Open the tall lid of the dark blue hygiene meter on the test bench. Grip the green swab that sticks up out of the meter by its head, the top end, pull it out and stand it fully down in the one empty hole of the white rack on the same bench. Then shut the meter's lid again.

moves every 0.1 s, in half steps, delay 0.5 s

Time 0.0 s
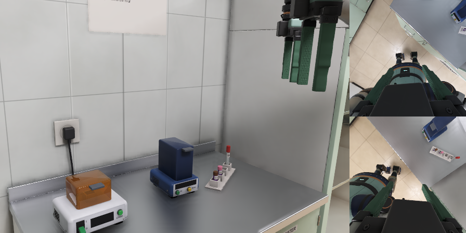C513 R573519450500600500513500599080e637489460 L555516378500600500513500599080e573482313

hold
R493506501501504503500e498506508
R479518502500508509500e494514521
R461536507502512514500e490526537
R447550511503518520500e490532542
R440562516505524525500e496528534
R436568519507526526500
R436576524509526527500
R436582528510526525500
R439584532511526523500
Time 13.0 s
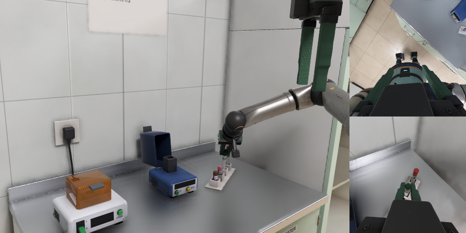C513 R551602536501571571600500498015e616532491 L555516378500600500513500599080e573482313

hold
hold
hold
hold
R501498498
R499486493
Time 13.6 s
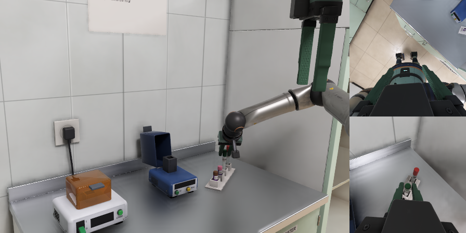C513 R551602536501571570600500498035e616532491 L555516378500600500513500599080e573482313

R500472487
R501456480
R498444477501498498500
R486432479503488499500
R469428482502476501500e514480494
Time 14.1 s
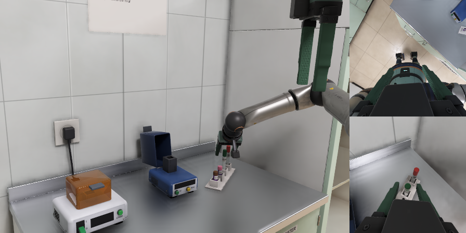C513 R551602536501571570600500498048e616532491 L555516378500600500513500599080e573482313

R441434488500470500500
R419442492500468500500
R405450492500468500500
R402454490502468501500
R402460490502470501500
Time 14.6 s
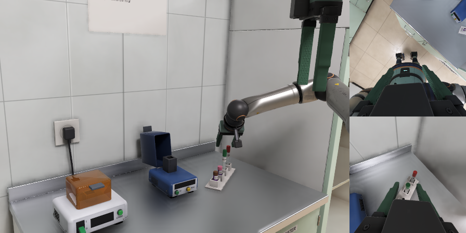C513 R548587531497571571600500505048e620526489 L555516378500600500513500599080e573482313

R401462492501470503500
R407468493501470503500
R413472494501472503500
R433480495500478500500
R454486497500486500500
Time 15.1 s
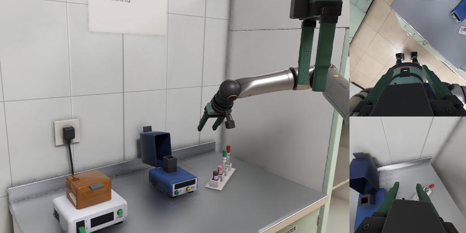C513 R523571529475570567594499535048e608517485 L555516378500600500513500599080e573482313

R479492498
R494498499
hold
hold
hold
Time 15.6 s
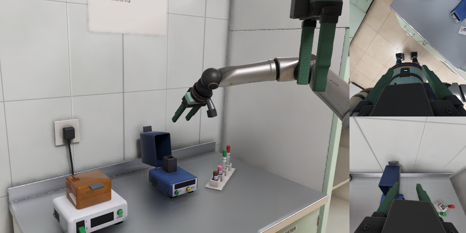C513 R504565527462570560584499554048e596514480 L555516378500600500513500599080e573482313

hold
R502500501
R504500502
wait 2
R497502501500500500532
R485510499
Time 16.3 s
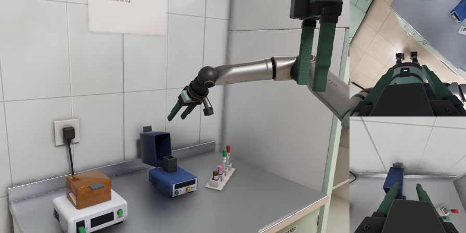C513 R503565527461570560584500555048e595514480 L555516378500600500513500599080e573482313

R468518497
R450528497
R439534496
R444534496
R452530498
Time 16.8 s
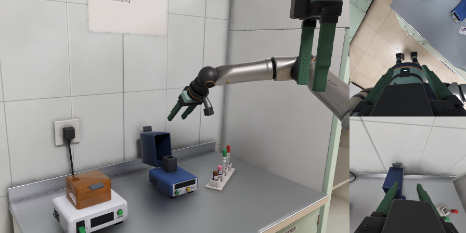C513 R502565528461570560584500555059e594514480 L555516378500600500513500599080e573482313

R470526502
R486526506
R491532513
R492540516
R490538515
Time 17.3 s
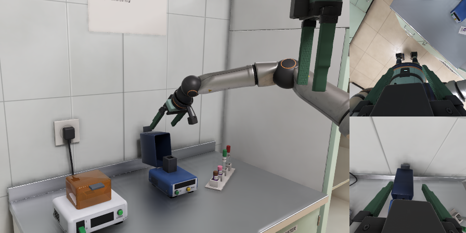C513 R488573527461570560584499555080e579519474 L555516378500600500513500599080e573482313

R492528512499500502500
R495514506
hold
hold
hold
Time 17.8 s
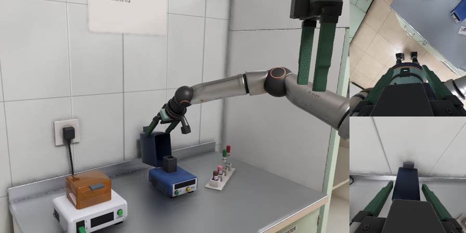C513 R485583530461570560584499555080e574525473 L555516378500600500513500599080e573482313

hold
hold
R498500499
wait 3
R500500500500500500488
hold
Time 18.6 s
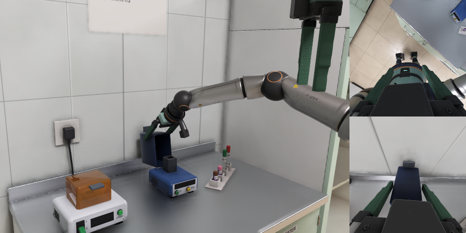C513 R484584531461570560584500555080e573526472 L555516378500600500513500599080e573482313

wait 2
R505496494
R514490482
R526486466e535470516
R538484448498500499500e547462517
R546490436
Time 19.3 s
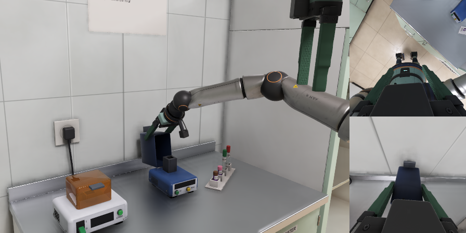C513 R484584531461570560584500555070e573526472 L555516378500600500513500599080e573482313

R550502433496500498500
R551514432
R550528433
R547540439497500496500
R542552445
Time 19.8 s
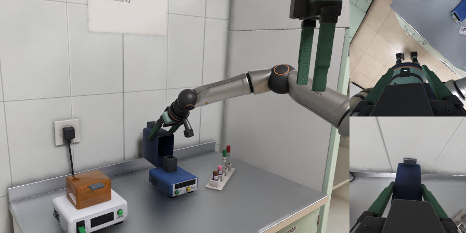C513 R490581522461569560584500555070e581518475 L555516378500600500513500599080e573482313

R538562452497502496500e501512507
R533566461
R525560473
R517548484497502496500
R509530491
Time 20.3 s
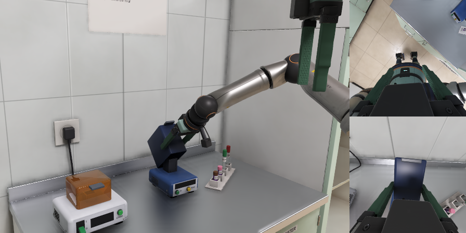C513 R501587504460570559583500555070e588513477 L555516378500600500513500599080e573482313

R506516496
hold
hold
R503506499499500497510
hold
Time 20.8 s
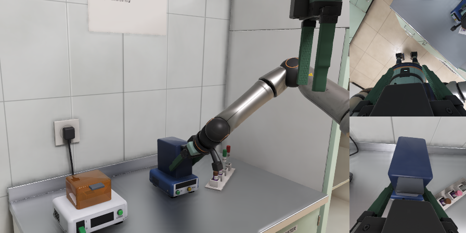C513 R507600496461571559583501555070e586517477 L555516378500600500513500599080e573482313

R499502502
hold
R503494495
R512486481
R523472469
